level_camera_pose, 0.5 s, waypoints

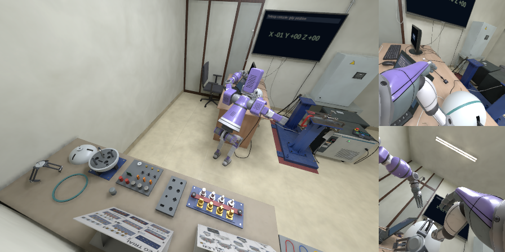R 1009 857 1732, 16 26 95, 4 -97 25, 60, tips 15 9 124, 24 84 126, 6 84 125, -10 41 66. L 999 745 2089, 62 71 -35, -49 0 -87, 96, tips 15 37 106, 21 -130 106, 4 -130 108, -13 -131 104. Base. Camera 1000, 3 63 78, 100 -6 0
R752714683516526595504403525060t500500500i500500500m500500500r500500500 L750686772562571465451500413096t500500500i500500500m500500500r500500500 B500500500

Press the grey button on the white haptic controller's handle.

done
